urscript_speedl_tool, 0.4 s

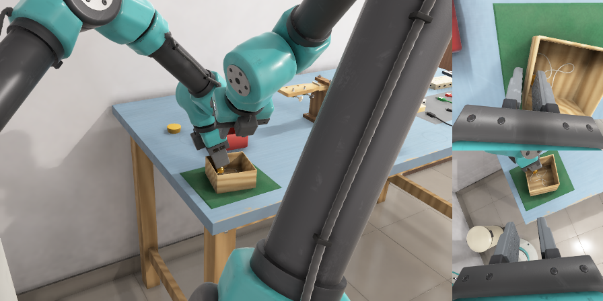R 22 331 722, -16 78 61, 97 0 26, 30. L -1 527 947, 29 95 10, 31 0 -95, 18. Camera 1365, 1 47 88, 100 -3 0

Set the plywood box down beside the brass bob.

speedl(in_tool([0.000, 0.000, 0.000, 0.00, 0.00, 0.00]), a=5) # right
rq_move(174) # right
speedl(in_tool([0.009, 0.003, -0.082, -0.02, -0.01, 0.00]), a=5) # left
rq_move(198) # left
